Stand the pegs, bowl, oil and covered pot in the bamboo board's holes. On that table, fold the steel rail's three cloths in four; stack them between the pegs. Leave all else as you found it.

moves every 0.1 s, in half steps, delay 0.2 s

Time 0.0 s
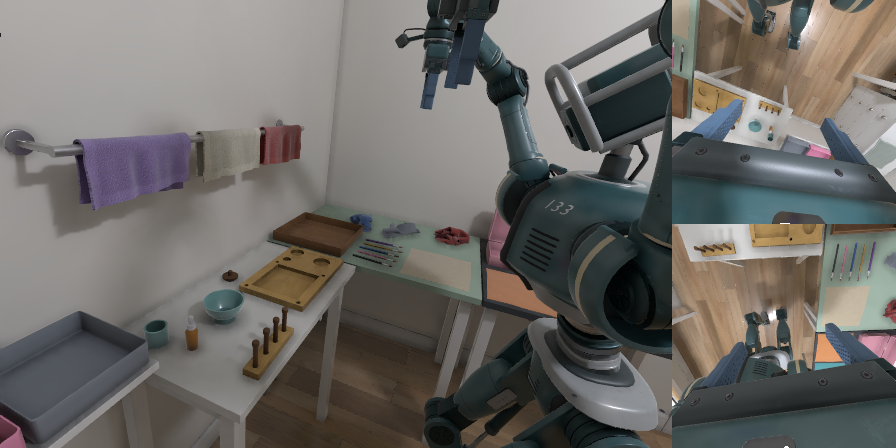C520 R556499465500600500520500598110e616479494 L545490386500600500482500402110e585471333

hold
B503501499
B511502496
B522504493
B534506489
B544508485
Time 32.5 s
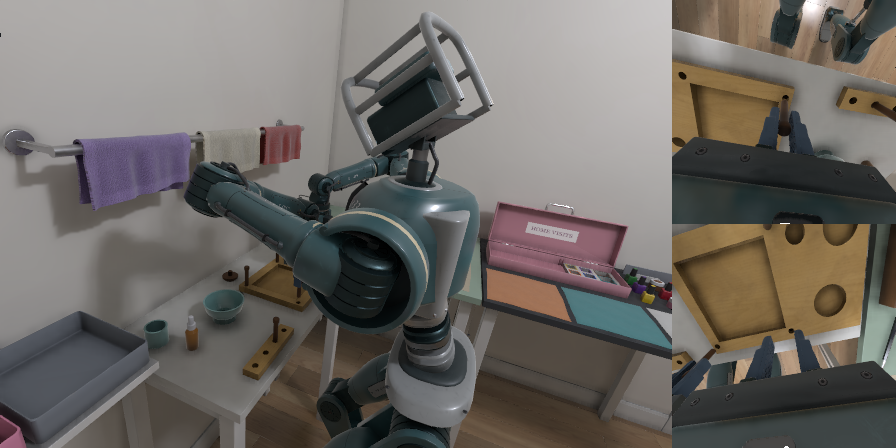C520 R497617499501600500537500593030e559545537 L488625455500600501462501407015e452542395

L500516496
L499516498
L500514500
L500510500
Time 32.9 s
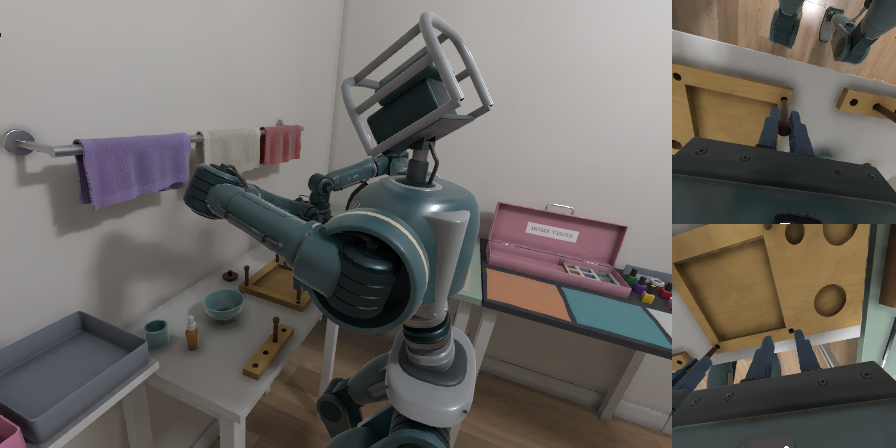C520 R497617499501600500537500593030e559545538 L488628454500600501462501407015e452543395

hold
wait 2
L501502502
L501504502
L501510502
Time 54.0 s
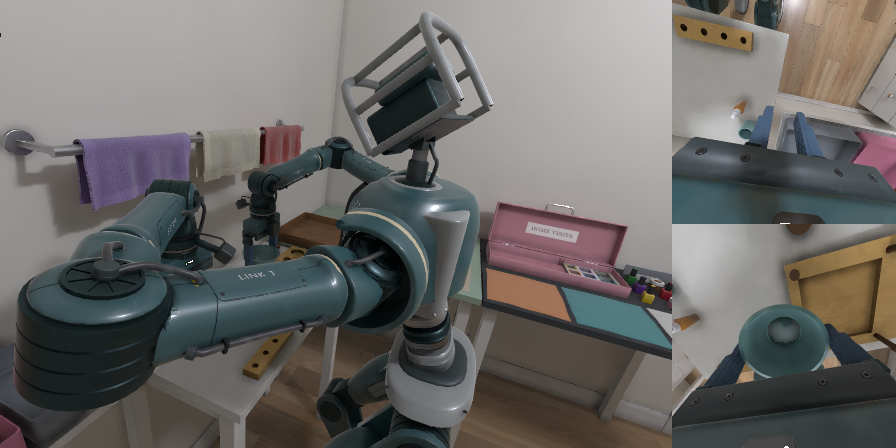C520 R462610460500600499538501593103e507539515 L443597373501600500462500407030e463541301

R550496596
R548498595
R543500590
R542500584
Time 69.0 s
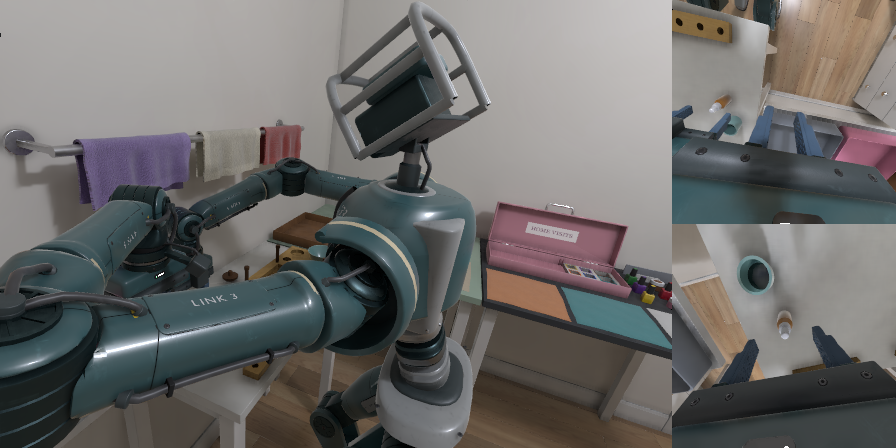C520 R431622408501600500538500593076e478549464 L437597362500600500462500407030e457541290

R498498501500500500495
hold
R500500500500500500495
hold
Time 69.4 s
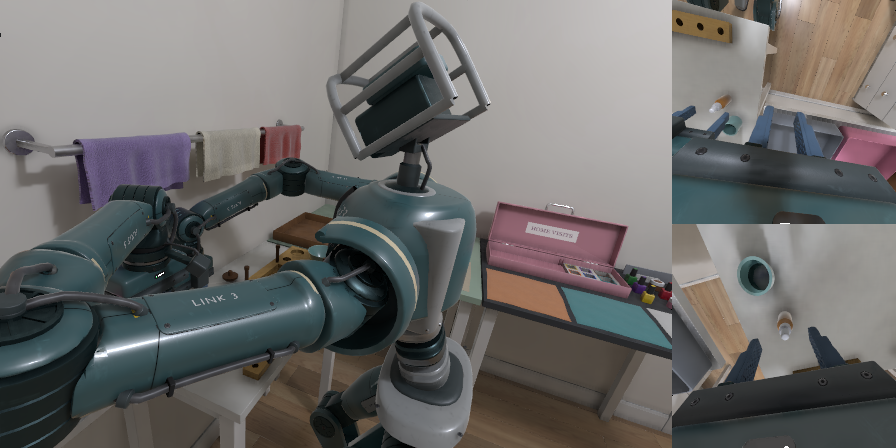C520 R431622408500600500538500593066e478549464 L437597362500600500462500407030e457541290

R500500500500500500495
hold
R500500500500500500495
hold
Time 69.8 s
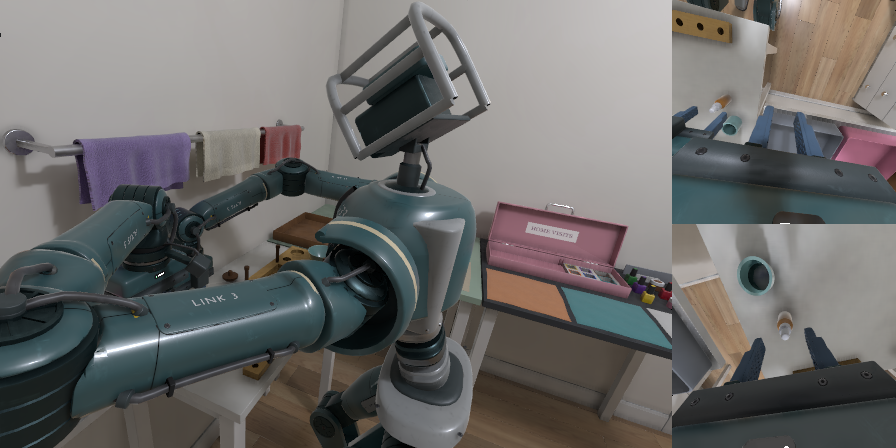C520 R431622408500600500538500593056e478549464 L437597362500600500462500407030e457541290

R500502500500500500495
R500510500
R500522500
R500536500
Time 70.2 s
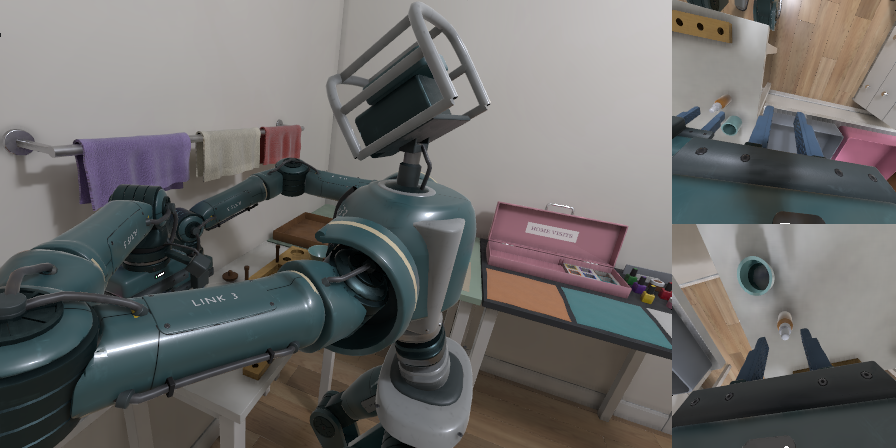C520 R431622408500600500538500593046e478549464 L437597362500600500462500407030e457541290

R501548502
R501556502
R501556502
R500548500
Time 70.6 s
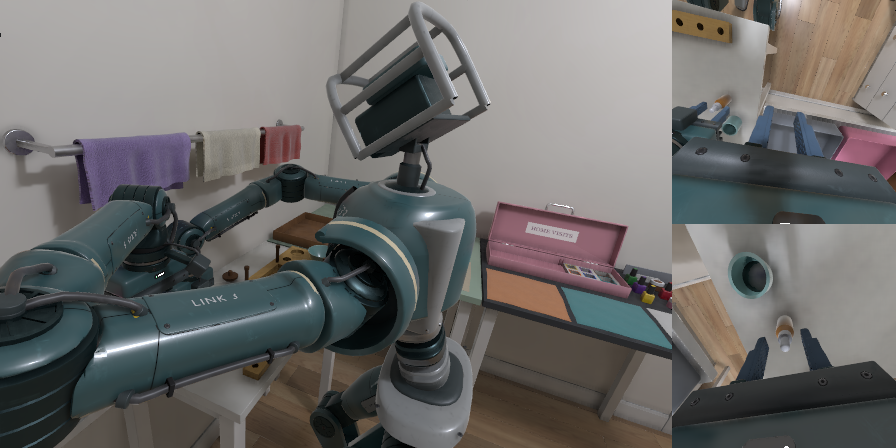C520 R431630408500600500538500593046e478553464 L437597362500600500462500407030e457541290

R500534500
R500520500
hold
hold
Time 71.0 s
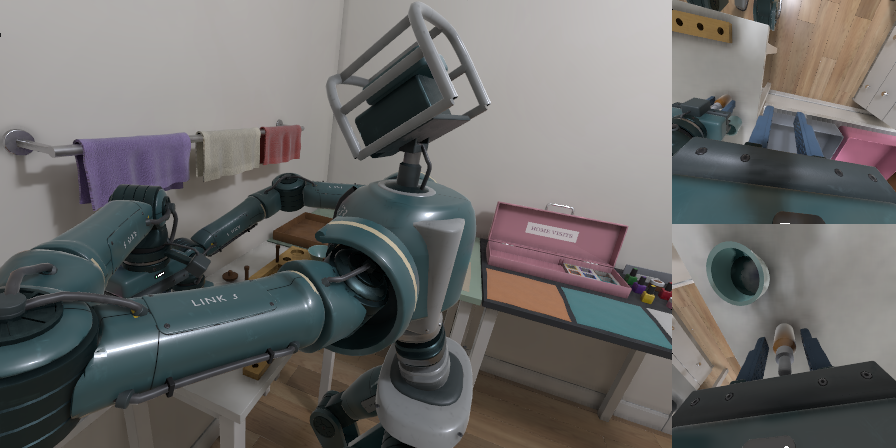C520 R431639408500600500538500593046e477559463 L437597362500600500462500407030e457541290

hold
R500500500500500500496
hold
R500500500500500500496
hold
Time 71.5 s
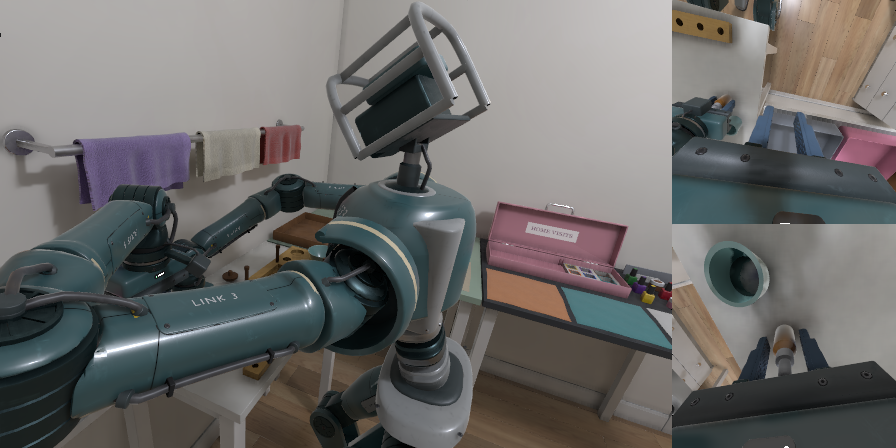C520 R431640408500600500537500593042e477560462 L437597362500600500462500407030e457541290

R502500499500500500496
hold
R500500500500500500496
hold
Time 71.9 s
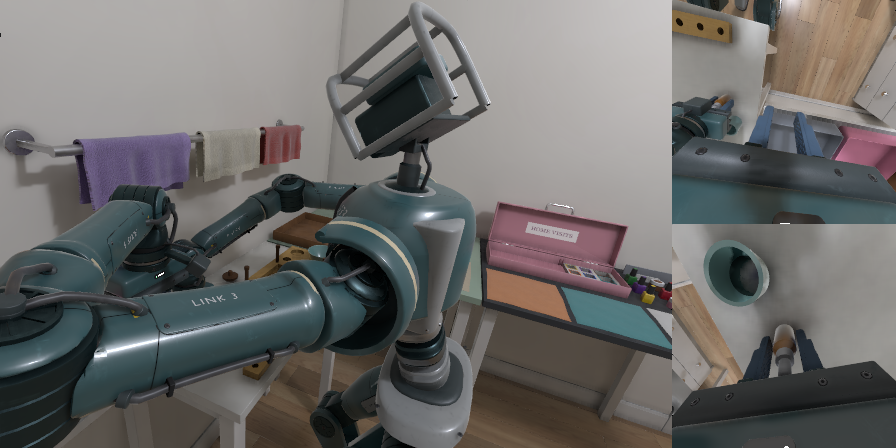C520 R431640408500600500537500593034e477560462 L437597362500600500462500407030e457541290

R500500500500500500496
R500500500
R500500500500500500496
hold
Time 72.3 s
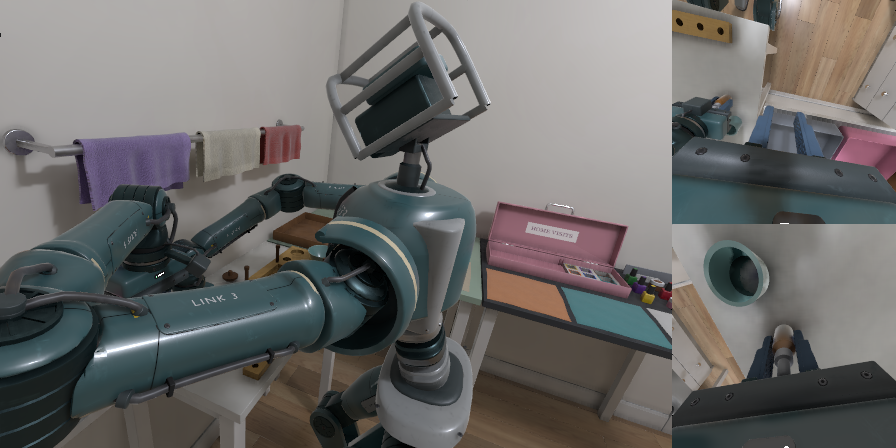C520 R431640408500600500538500593027e477560462 L437597362500600500462500407030e457541290

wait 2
R500490500
R500480500
R500468500
R501458502e501468506 Le500500500
R506452508500504500500
R516448517500510500500
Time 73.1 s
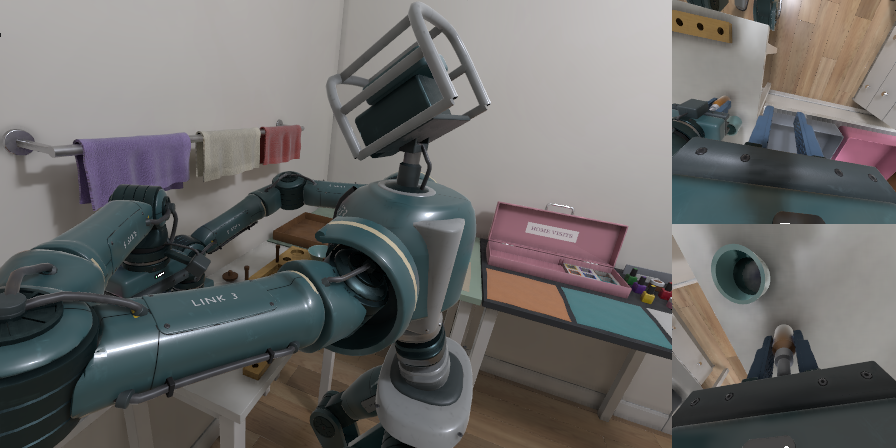C520 R431636408500600500538500593027e477558463 L437597362500600500462500407030e457541290

R529446534500514500500
R542444550500516500500
R552446565502516499500
R556452572501516497500
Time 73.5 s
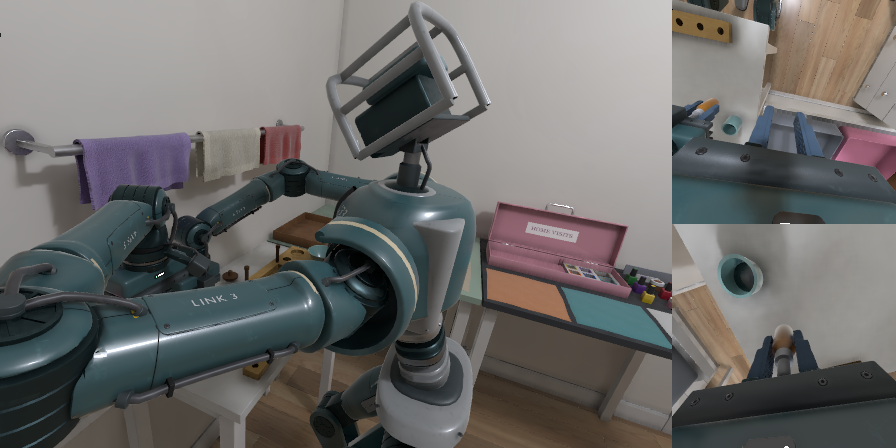C520 R434625412499600500543500590027e479549469 L437597362501600500462500407030e457541289

R552466577499516498500
R546478578499520498500
R542488580502524499500e549478567
R538494581502528499500e552482563
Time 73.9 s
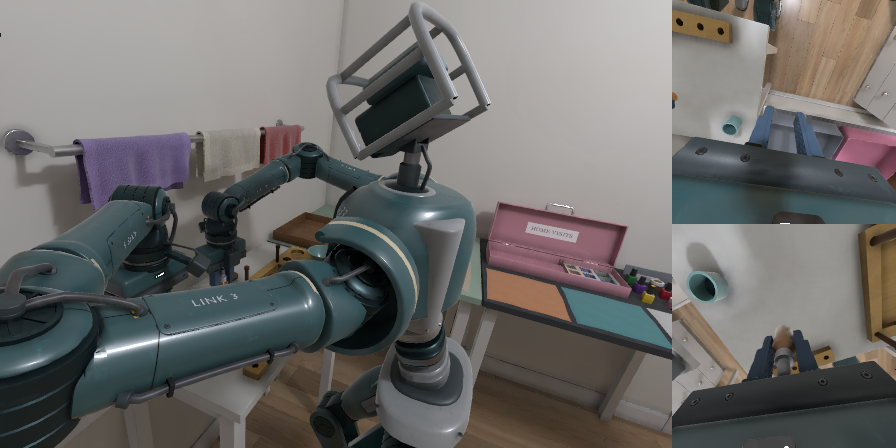C520 R445615426500600500553500585027e487541486 L437597362501600500462500407030e457541289

R538498584500530500500e556490563
R537498587499532498500e564492566
R539498590499532498500
R539498590502532499500
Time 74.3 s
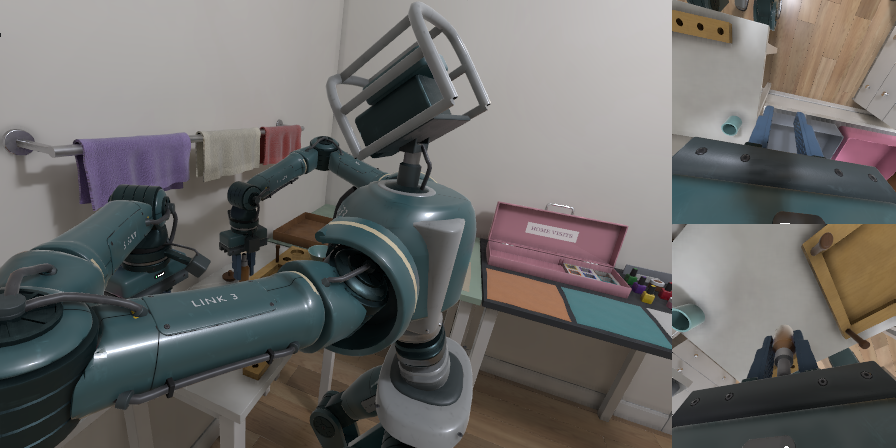C520 R454614444499600500569500573027e498537501 L437597362501600500462500407030e457541289

R540498592502530499500
R539498590500530500500
R536498590500532500500
R535500588502532499500e579504538
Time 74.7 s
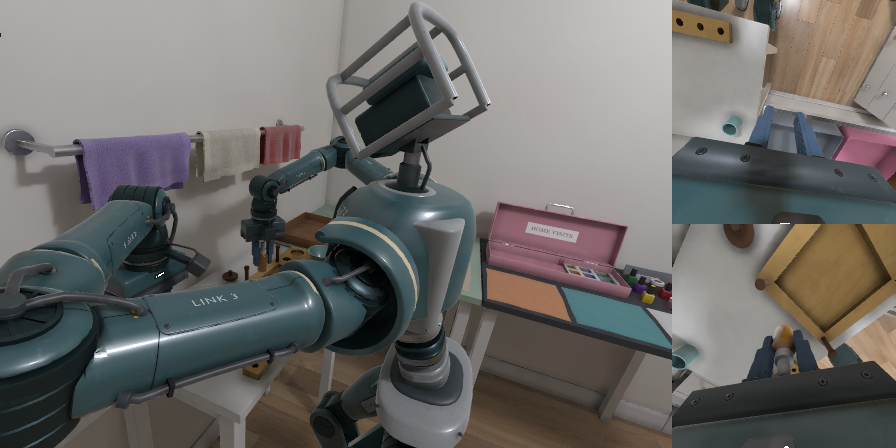C520 R462613463500600500584500555027e514537513 L437597362501600500462500407030e457541289

R532500587502528499500e575506531
R528502587500526500500e569512524
R520504593500526500500e565514520
R512506600500524500500
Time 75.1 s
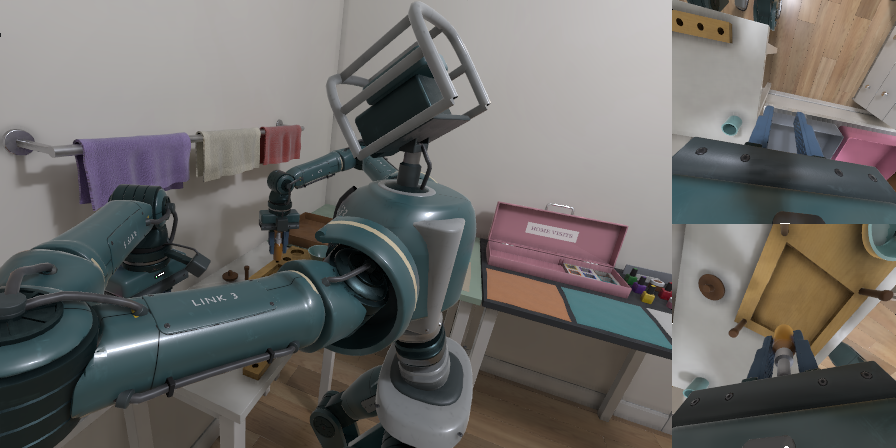C520 R469613481500600500594500535027e531539522 L437597362501600500462500407030e457541289

R506508601502524499500
R502512598502524499500
R498514587500524500500
R495516573500522500500
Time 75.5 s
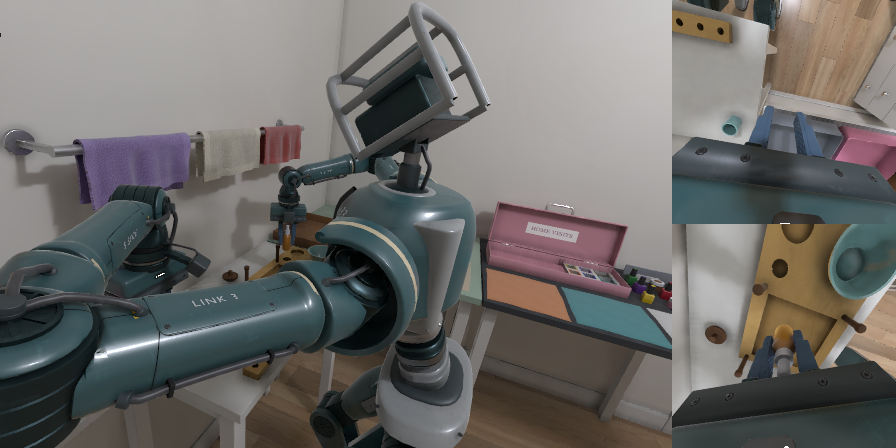C520 R473614502500600500598500517027e543543525 L437597362501600500462500407030e457541289

R494518553500518500500
R494522535500514500500
R493532522501508502500
R494540514503504501500
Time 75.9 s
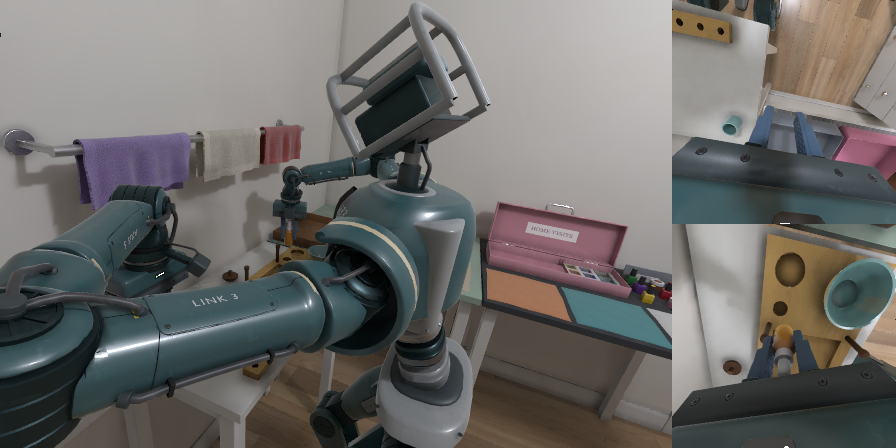C520 R472618518500600500600500501027e545546526 L437597362500600500462500407030e457541289

R496538509502502499500e486504499
R497528506500502500500
R499514503
hold
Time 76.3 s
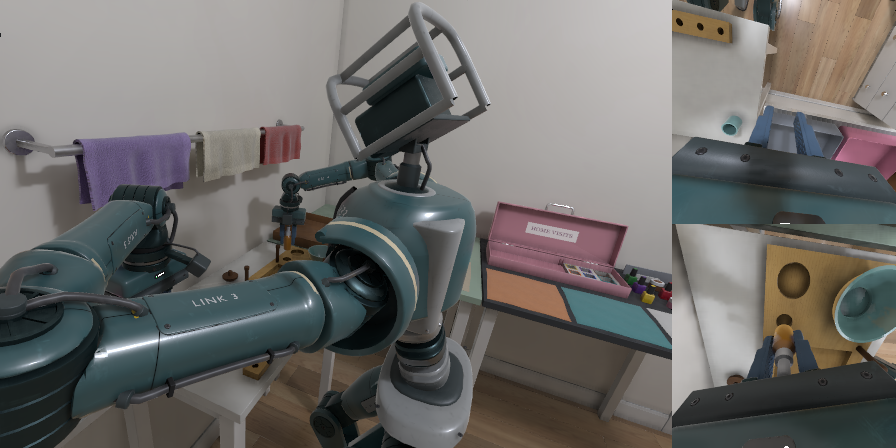C520 R471625521501600500600499497027e543547526 L437597362500600500462500407030e457541290

R500500500
hold
R500502500
R502508499
R504516498
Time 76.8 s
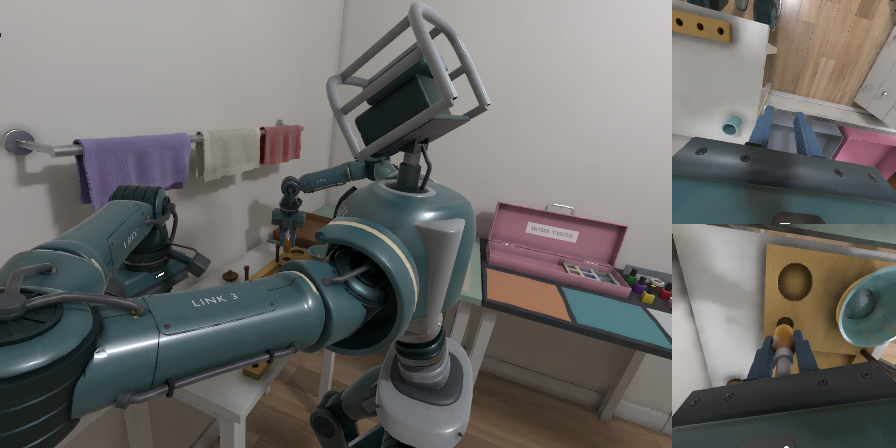C520 R471627522500600500600500497027e542548526 L437597362500600500462500407030e457541290

R504522498
R502524499
R500522500
R498518501
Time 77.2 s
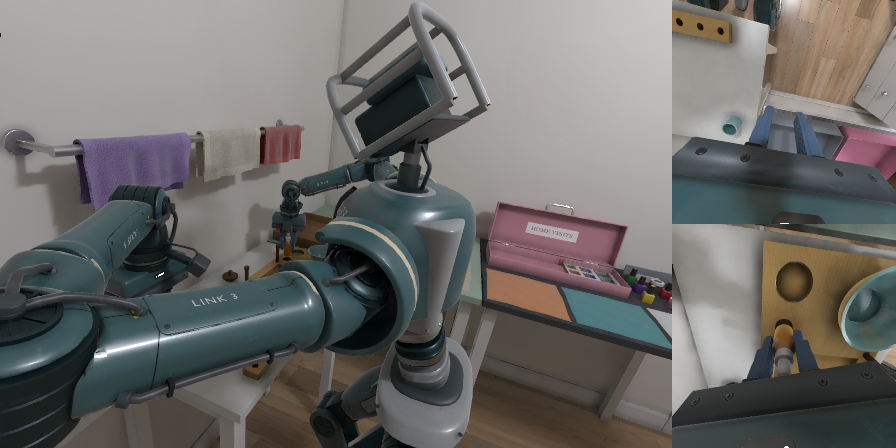C520 R472631522500600500600500497027e542549526 L437597362500600500462500407030e457541290

hold
hold
R499500498
hold
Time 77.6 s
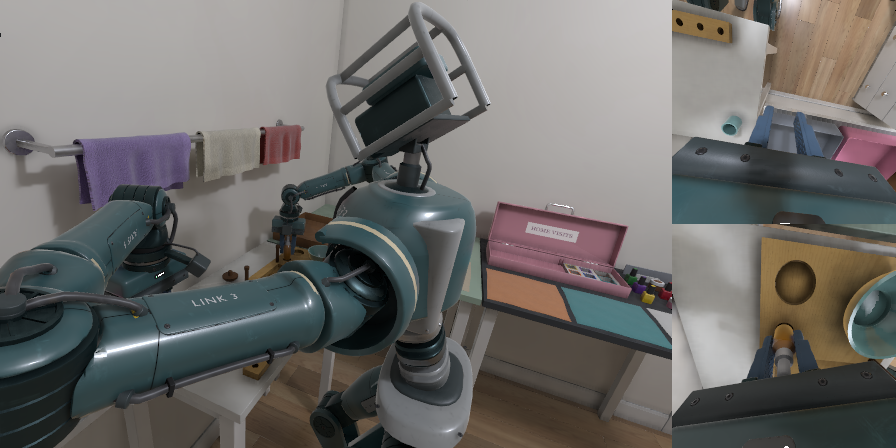C520 R472634522500600500600500497027e541550526 L437597362500600500462500407030e457541290

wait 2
R502502499
R503506501
R501512502
R500516500
R500518500
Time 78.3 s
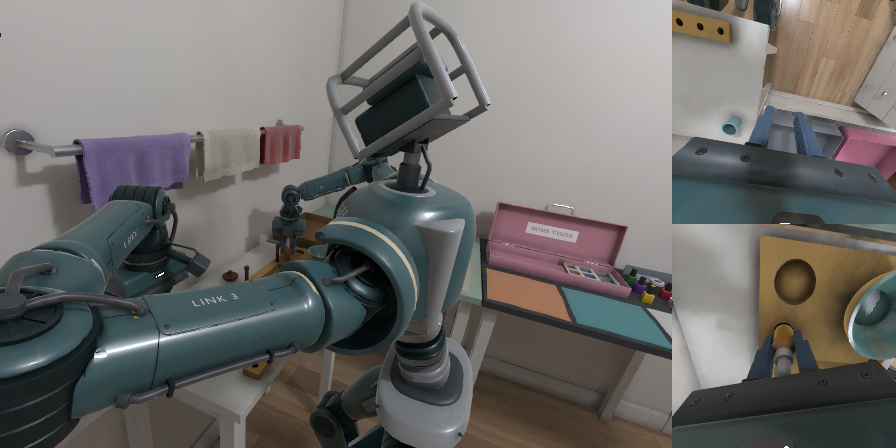C520 R472635522500600500600500497027e541550526 L437597362500600500462500407030e457541290

R500516500
R500510500
hold
hold
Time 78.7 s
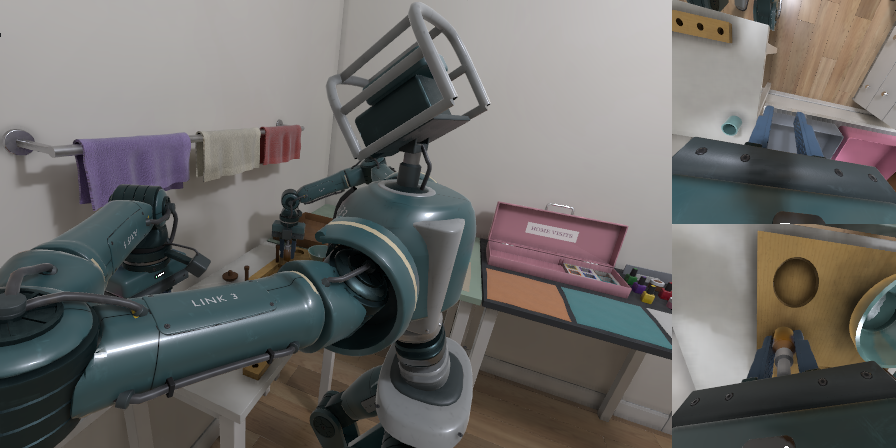C520 R472638521500600500600500497027e540552526 L437597362500600500462500407030e457541290

R500502500500500500515
hold
R498500501
R500496500
R500488500
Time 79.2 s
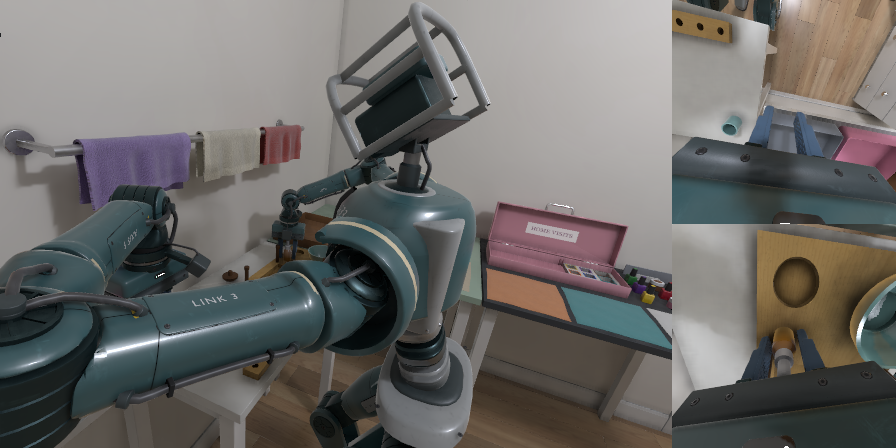C520 R472639521500600500600500497041e540552526 L437597362500600500462500407030e457541290

R501478502
R500468500
R500460500
R500456500
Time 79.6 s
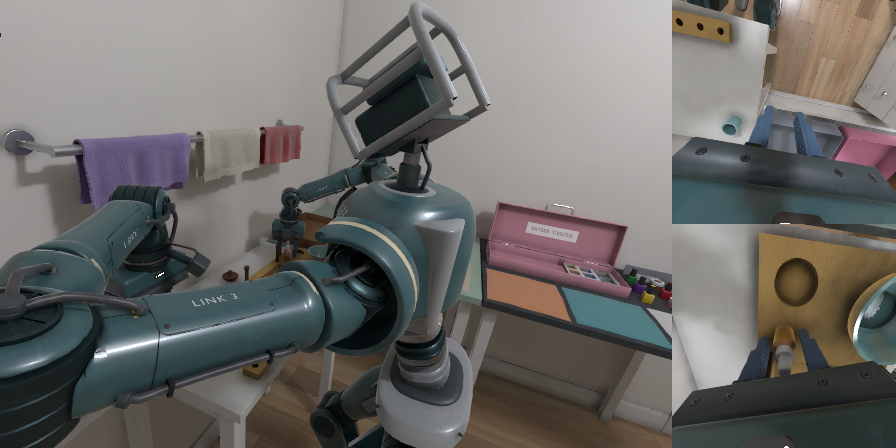C520 R472636522500600500600500497042e541551526 L437597362500600500462500407030e457541290

R500456500e513478500
R500454500
R500456500
R502466499500502500500
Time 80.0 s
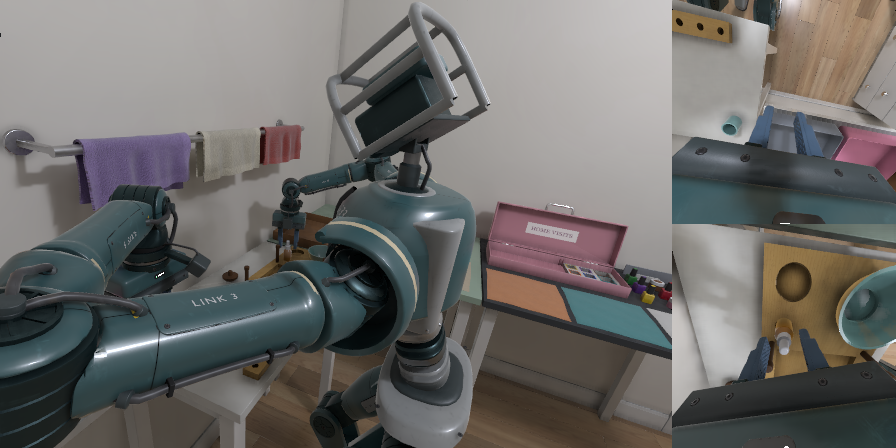C520 R472627522500600500600500497042e543548526 L437597362500600500462500407030e457541290

R502476499
R500486500
hold
hold
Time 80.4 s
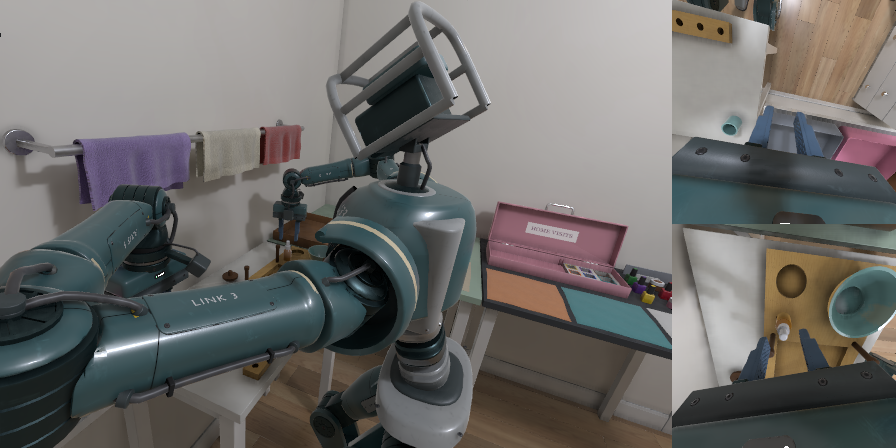C520 R472620522500600500600500496042e545546526 L437597362500600500462500407030e457541290

hold
R496492484500492500526
R493480465502486499500
R487472446504478500500
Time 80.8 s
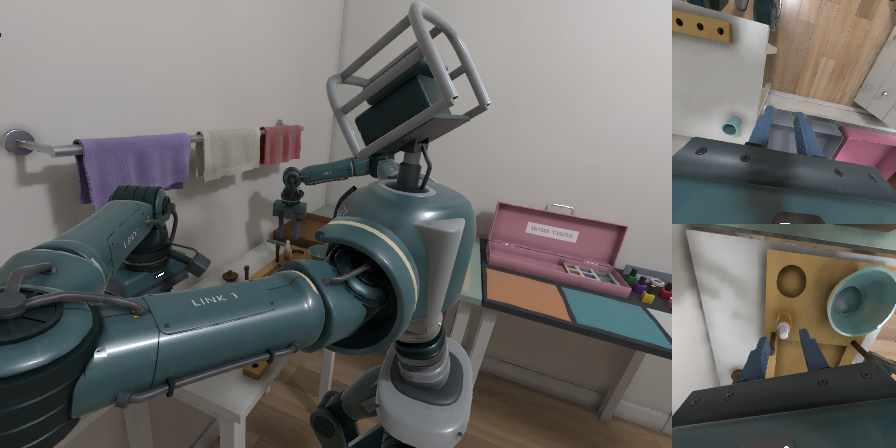C520 R472619521500600500600500496042e545545526 L437597362500600500462500407030e457541290

R481470433505472502500
R476478429505470502500
R472490429505470502500e458482488
R472498429506470503500e454482486
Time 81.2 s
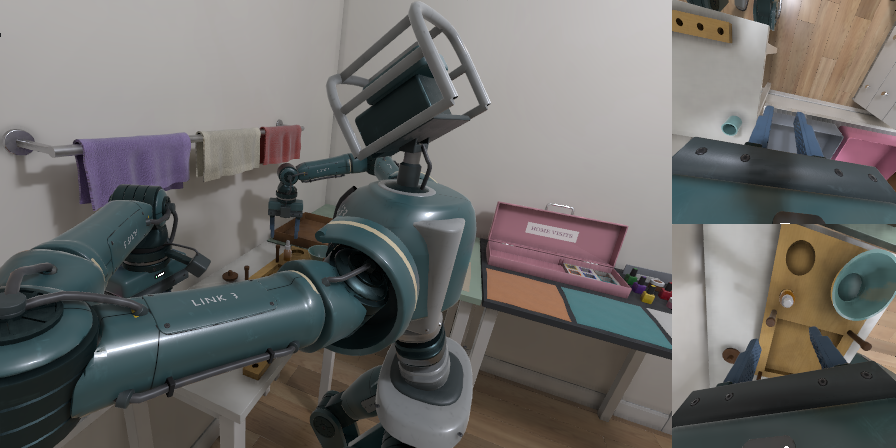C520 R468613509499600503599501514068e542543525 L437597362500600500462500407030e457541289

R469498428505468504500e453484484
R469498428505470504500
R468498431505470504500
R468498431505470504500
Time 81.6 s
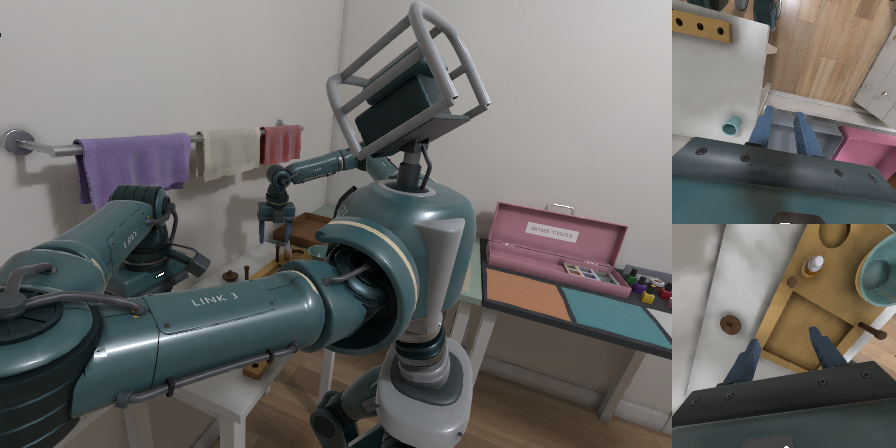C520 R462613494496600507593502535068e532540522 L437597362500600500462500407030e457541290

R468498431505470504500
R467498429505470504500
R467498429506468506500e446488467
R468500431506468506500e446488463
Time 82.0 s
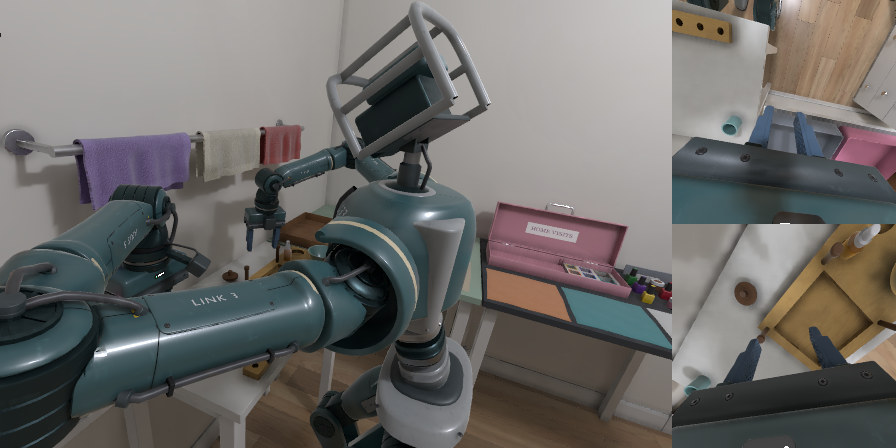C520 R455612480491599509583503555068e521538517 L437597362500600500462500407030e457541290

R468498431505470504500
R466500432505470504500
R466498432505470504500
R466500432505470504500
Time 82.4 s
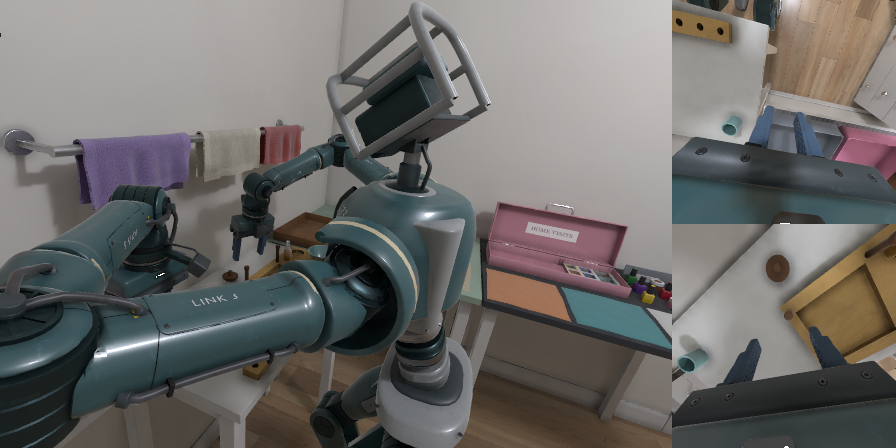C520 R448612465485598510569503573068e510536510 L437597362500600500462500407030e457541290

R466498432505470504500
R467500434505470504500
R467500434506470506500e461494453
R465500435506472506500
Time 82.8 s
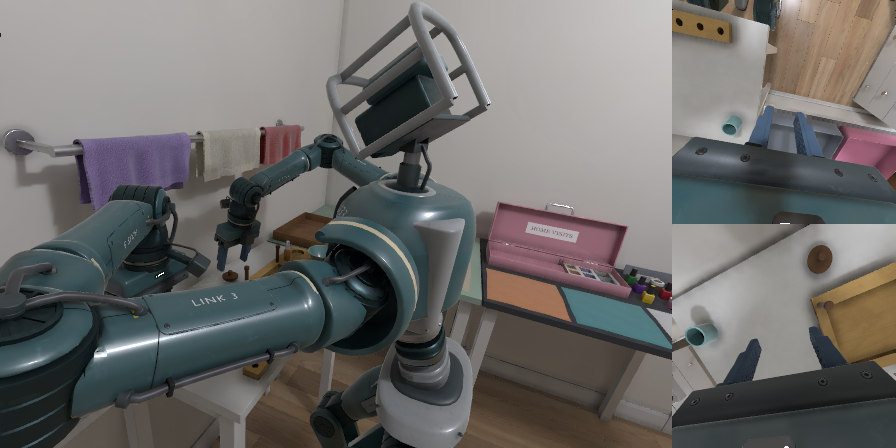C520 R441612450480598510551501586068e500536501 L437597362500600500462500407030e457541290

R464502435503476505500
R460508437502478504500
R457514439500480504500
R452520439500482504500
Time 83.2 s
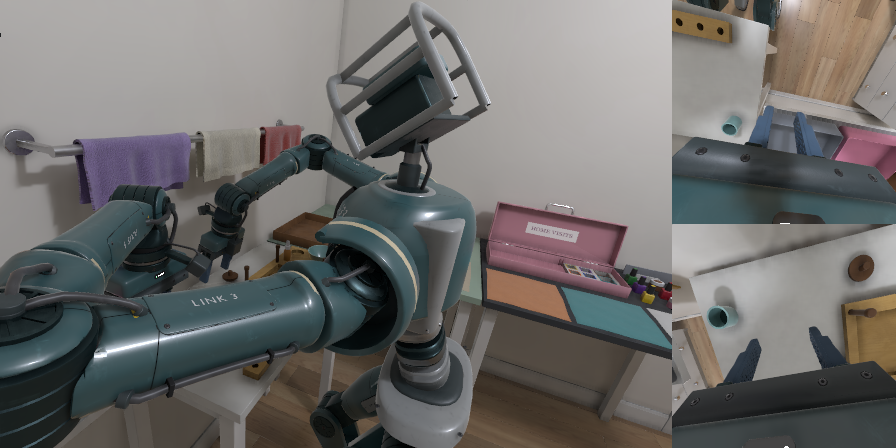C520 R434612436475596509533500594068e491536491 L437597362500600500462500407030e457541290

R449524441501482506500
R446528445501482506500
R444532446500482504500
R443534448500482504500
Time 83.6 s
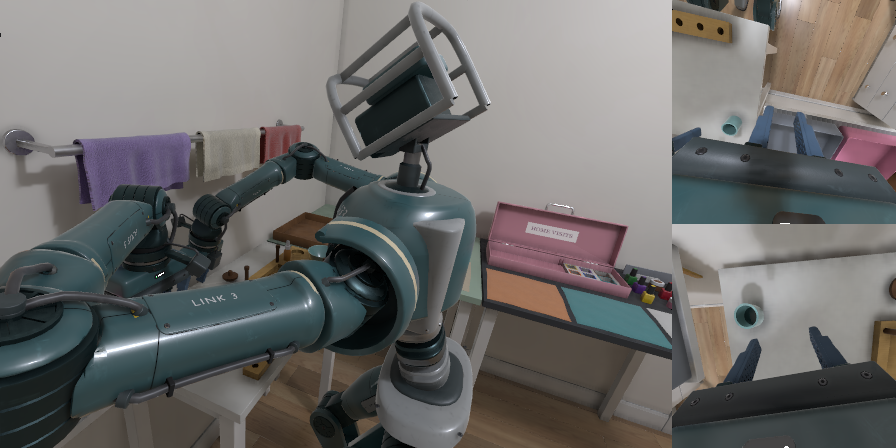C520 R423617424471595506520500598068e484541479 L437597362500600500462500407030e457541290

R443534448501482506500
R453528459500484504500
R466522470500488504500
R481510485
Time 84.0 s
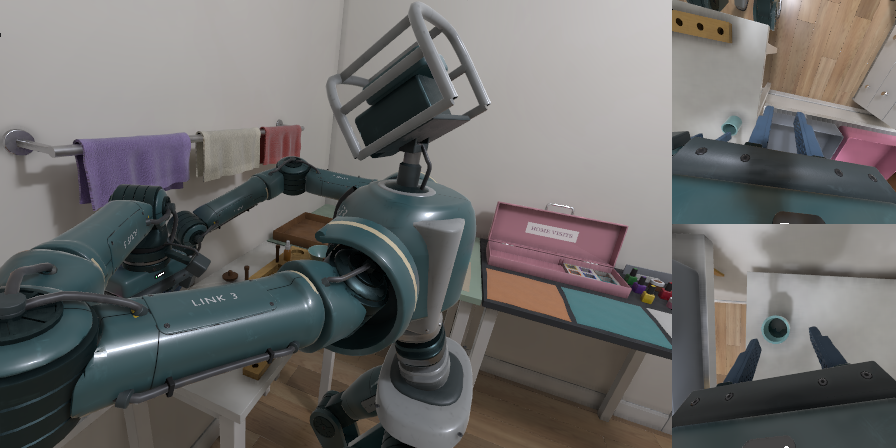C520 R412624413467595503507500600068e478549467 L437597362500600500462500407030e457541290

hold
hold
hold
R501510502
R501520502
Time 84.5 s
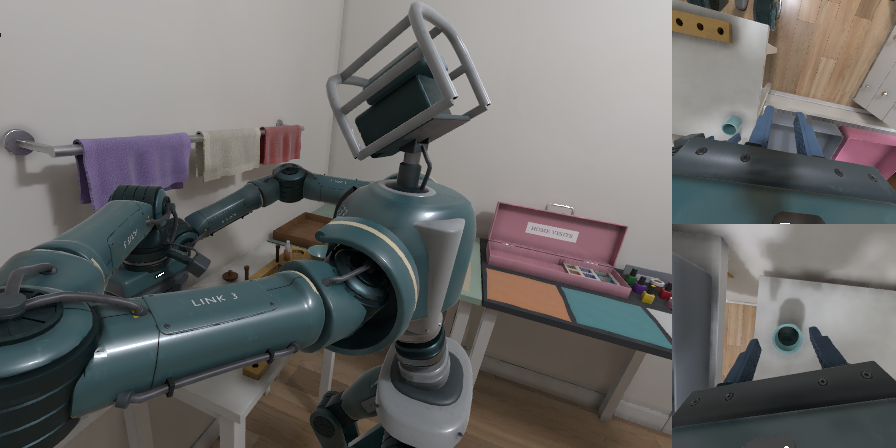C520 R408626410466594501503500600068e477553461 L437597362500600500462500407030e457541290

R501532502
R501540502
R501544502
R500542500
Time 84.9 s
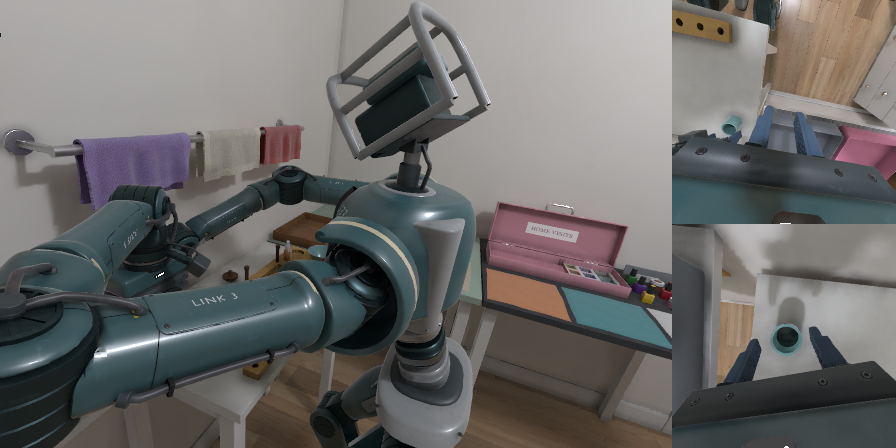C520 R408629410466594501503500600068e477555461 L437597362500600500462500407030e457541290

R502534499
R502524499
R501512502
hold
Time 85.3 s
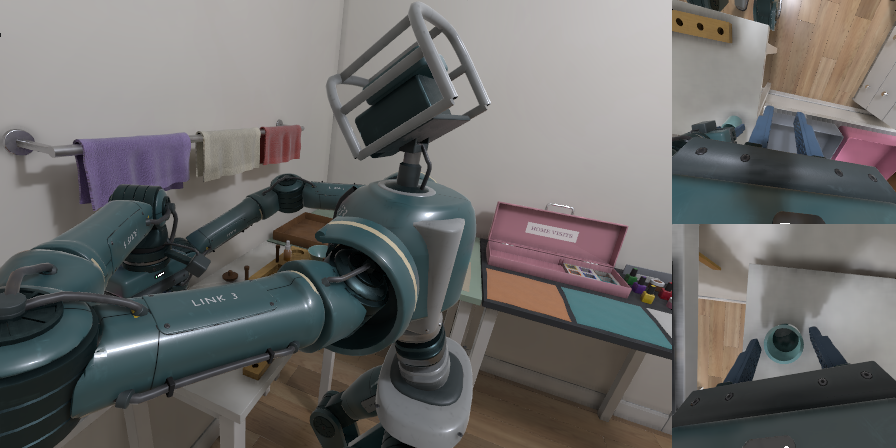C520 R409638410466594501503500600068e477560460 L437597362500600500462500407030e457541290

hold
R500500500
R500500500500500500494
hold
R500500500500500500494
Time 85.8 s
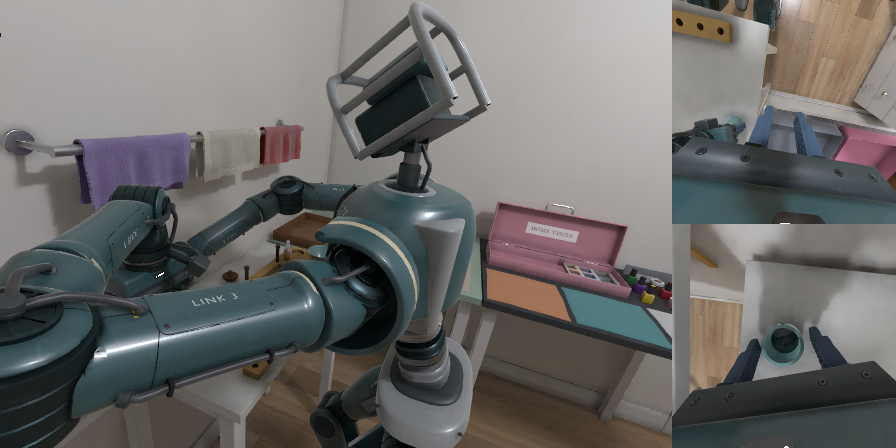C520 R409639411466594501503500600068e477561460 L437597362500600500462500407030e457541290

hold
R500500500500500500494
hold
R500500500500500500494
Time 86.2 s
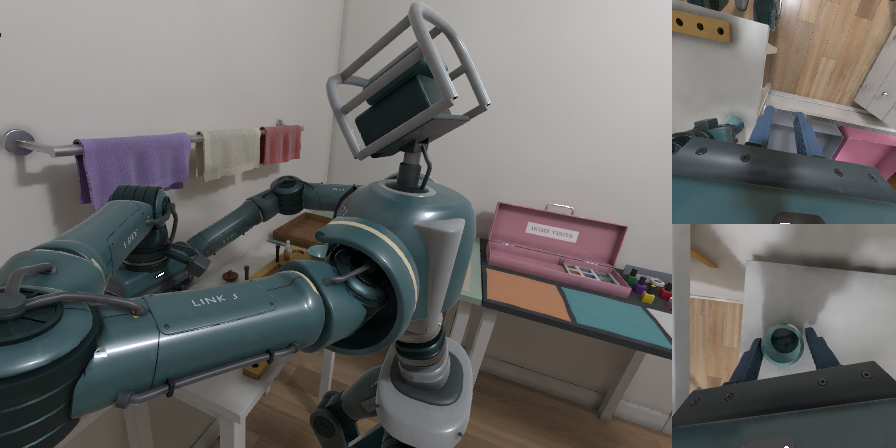C520 R409639411466594501503500600058e477561460 L437597362500600500462500407030e457541290

hold
hold
R500500500500500500494
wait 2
R500490500
R500480500
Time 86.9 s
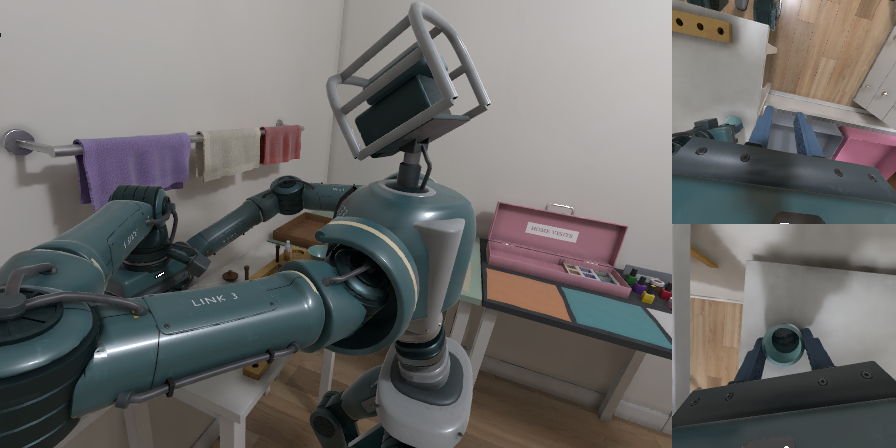C520 R409639411466594501503500600049e477561460 L437597362500600500462500407030e457541290

R500466500
R502456499500502500500
R507450505500506500500
R517450516500510500500
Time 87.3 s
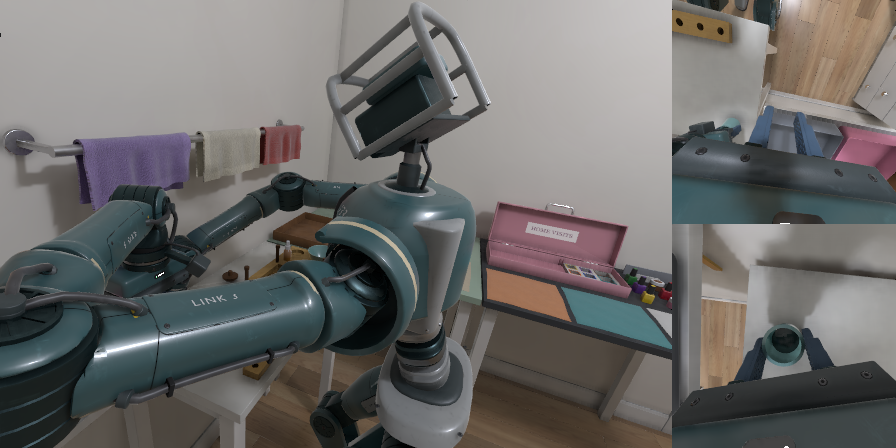C520 R409634411466594501503500600049e477558461 L437597362501600500462500407030e457541290

R535448531500514500500
R553446544500514500500
R566448556499514498500e528440571
R572454564499516498500
